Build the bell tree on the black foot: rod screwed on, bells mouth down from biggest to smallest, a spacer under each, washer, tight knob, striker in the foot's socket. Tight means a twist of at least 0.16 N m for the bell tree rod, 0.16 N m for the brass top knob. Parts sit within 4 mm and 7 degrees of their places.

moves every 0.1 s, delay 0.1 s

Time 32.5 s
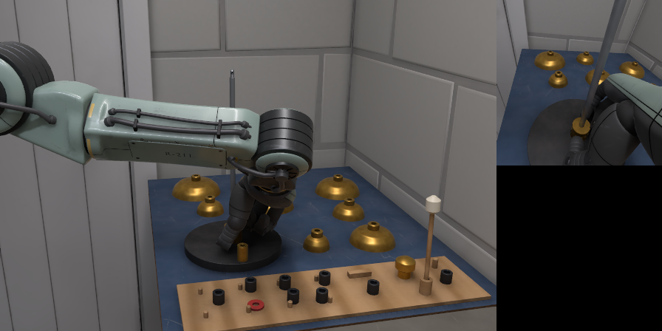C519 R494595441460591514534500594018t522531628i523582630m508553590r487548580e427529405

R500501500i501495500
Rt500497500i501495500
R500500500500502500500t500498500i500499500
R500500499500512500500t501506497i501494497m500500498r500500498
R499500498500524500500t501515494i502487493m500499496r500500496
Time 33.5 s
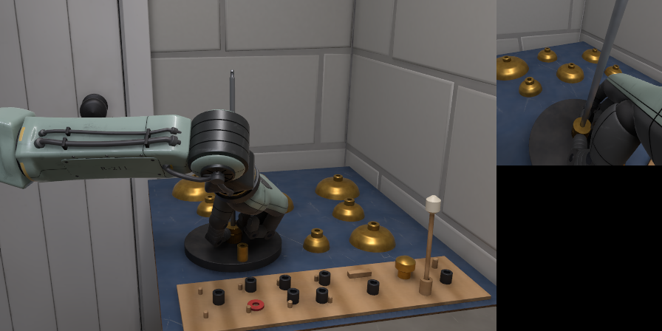C519 R494595441474590534580500560009t519536627i525576631m508552583r487549574e400542405

R499501500500526499500
R500501500500524500500i502480488m500500496r500501497
R500501499500522500500
R501501498500514499500t510517493i502480487m500501497r500501497
hold
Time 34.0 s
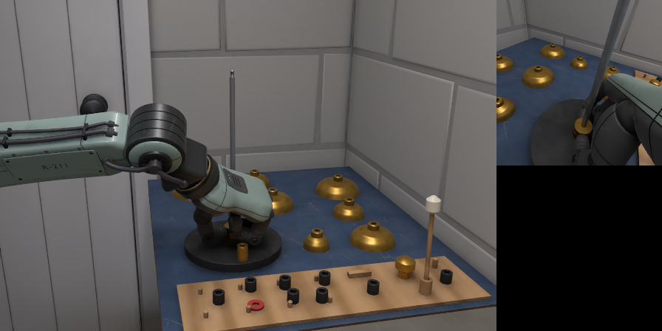C519 R494595442492590542598500520009t516537627i525576632m508552577r487550569e384545407

Rt511517493m500502498r500501498
hold
Rt508513496i501483490r500501500
R502500498t500504498i499495497m500499501
R502499498t497500500i500501501r500499501
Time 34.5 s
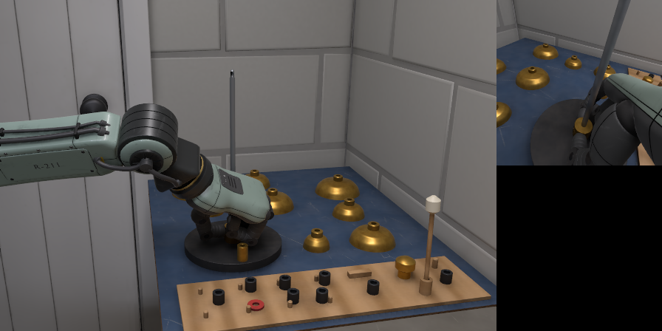C519 R494595441492590542598500519009t520536628i528575632m508554575r487551568e384546407

Rt497499499i499501500
R502499497t498499499i500501500
R502496497t499499499
R501491497t499497500i500503499
R501485496t501493501i499507499m500499504r500499503
